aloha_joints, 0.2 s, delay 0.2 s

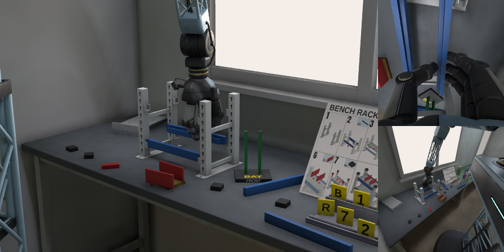R joints 57 77 13 88 -42 15 17, 527 -487 89, 7 -2 -100, 86 -51 7, 14, tips 0 -19 175, 30 19 178, 0 18 178, -30 18 178. Torso joints 782. Camera -1200 -755 604, 95 17 -27, 17 -99 -1
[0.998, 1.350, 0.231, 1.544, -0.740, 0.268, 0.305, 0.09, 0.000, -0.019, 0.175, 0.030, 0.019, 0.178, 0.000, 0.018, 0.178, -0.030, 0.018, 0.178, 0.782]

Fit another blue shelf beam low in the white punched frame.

[1.018, 1.360, 0.261, 1.507, -0.732, 0.304, 0.279, 0.00, 0.000, 0.002, 0.166, 0.030, 0.005, 0.173, 0.000, 0.006, 0.173, -0.030, 0.006, 0.173, 0.782]
